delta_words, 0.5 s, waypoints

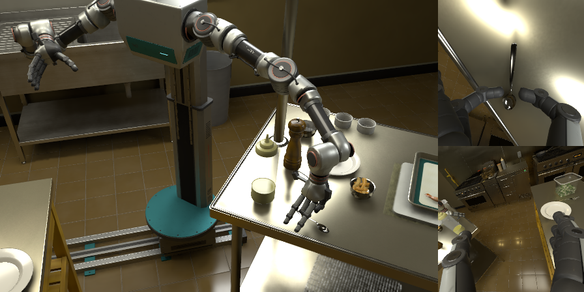R -576 679 1330, 36 36 -86, -93 23 -30, 126, tips 0 -75 145, 23 74 147, 0 74 147, -23 74 147. L 307 1024 997, -1 100 -6, 78 4 63, 21, tips 0 20 129, 23 -103 129, 0 -18 130, -23 -102 130. Base. Camera 1058, 0 60 80, 100 0 0

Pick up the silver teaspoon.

R right 0 L left 2 down 37 near 2 tipaway 0 close 1t500500500i500500501m500499500r500498499 B500500500
